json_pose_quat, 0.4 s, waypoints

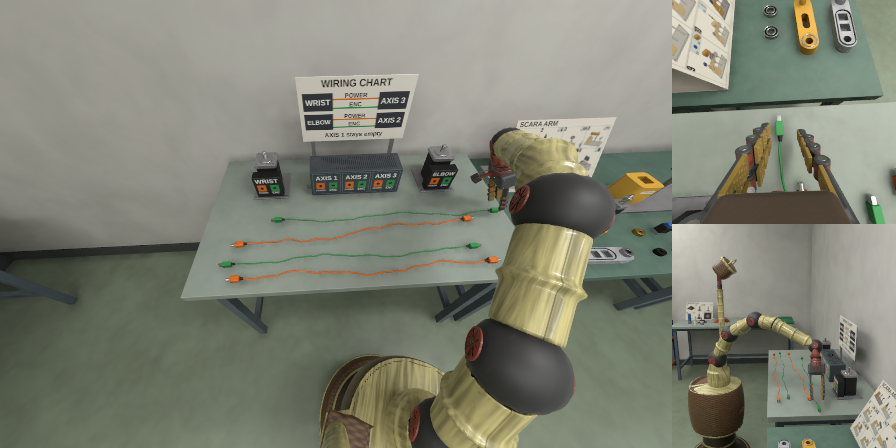R 775 -231 75, 12 -42 -90, -95 -31 1, 42. Camera 52 210 702, 58 16 -80, 26 -96 0
{"arm": {"position": [0.775, -0.231, 0.075], "rotation": [0.135, 0.788, -0.573, 0.177], "gripper": 0.042}}

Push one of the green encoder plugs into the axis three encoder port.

{"arm": {"position": [0.783, -0.231, 0.051], "rotation": [0.132, 0.791, -0.569, 0.181]}}
